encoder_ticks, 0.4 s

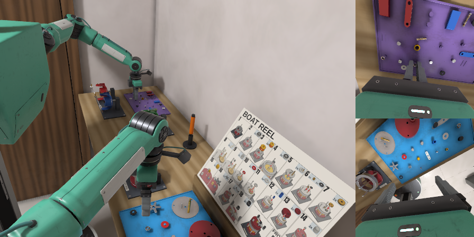R joints 69 54 -69 115 -100 98 -121, 517 -256 999, 0 0 -100, 0 -100 0, 110. L joints 48 89 -79 88 91 -59 20, 412 680 827, -1 0 -100, 36 -93 0, 10. Torso joints 682. Base. Camera 530 -764 1536, 9 86 -50, 100 -6 8
2834,2658,1258,3361,914,3166,671,110,2596,3059,1151,3044,3079,1371,2270,10,682,0,0,2048

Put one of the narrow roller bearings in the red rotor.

2834,2658,1258,3362,914,3165,671,110,2600,3065,1157,3049,3079,1361,2270,0,682,0,0,2048
